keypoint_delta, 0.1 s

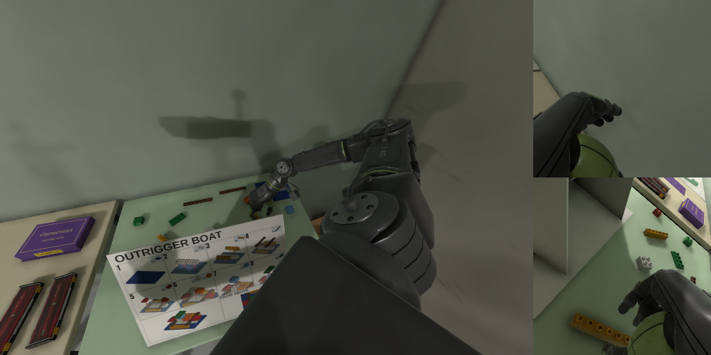R -20 617 393, 3 100 -6, -94 0 -35, 24, tips 15 19 124, 16 74 125, 6 43 74, -10 40 66, -21 39 60. L -528 133 151, 23 37 90, 97 -3 -23, 96, tips 15 12 123, 21 -106 124, 4 -106 125, -13 -107 122, -28 -104 102. Base. Head -50 46. Camera 689, 0 72 69, 100 0 0

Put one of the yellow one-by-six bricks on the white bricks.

R502505498496499499506499497t500500500m500500500r500500500l500500500 L500500500499500500499500500 B500500500
